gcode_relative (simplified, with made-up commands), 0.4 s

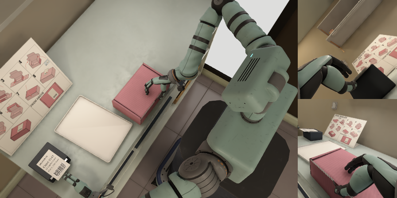R 381 -23 909, -5 53 -85, 97 24 9, 45, tips 13 10 105, 17 68 106, 3 68 105. L 452 466 898, 91 2 -41, -41 -1 -91, 20, tips 13 -23 104, 17 -56 105, 4 -55 105. Base. Camera 101 462 2162, 21 -33 -92, -82 -57 2

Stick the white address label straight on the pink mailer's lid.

T1 G91 G1 X0.0 Y0.0 Z0.0 A0.0 B0.0 C0.0 S47.3
T1 M100 (middle) 0.0 1.1 0.0
T2 G91 G1 X1.3 Y-1.1 Z0.5 A0.0 B0.0 C0.0 S20.0
